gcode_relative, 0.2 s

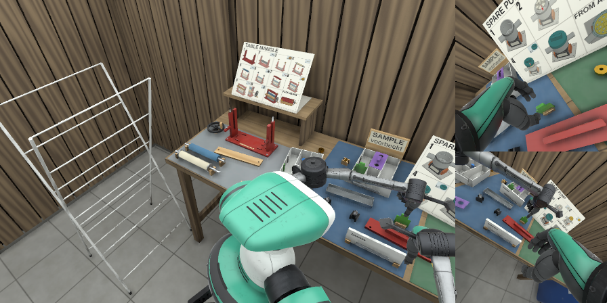R 433 -157 253, 0 0 -100, 83 56 0, 39, tips 15 20 124, 21 74 125, 4 74 125, -12 75 122, -28 77 109. L 676 40 109, 1 0 -100, -82 -57 0, 34, tips 15 -22 124, 24 -71 126, 6 -71 125, -10 -40 66, -21 -39 60. Base. Camera -146 -425 1022, 20 75 -63, 95 -31 -7

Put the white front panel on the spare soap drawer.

T2 G91 G1 X4.3 Y3.9 Z-20.1 A0.0 B0.0 C0.0 S26.9
T2 M100 (thumb) 0.1 -1.3 0.0
T2 M100 (index) 0.0 2.5 0.1
T2 M100 (middle) 0.0 2.5 0.0
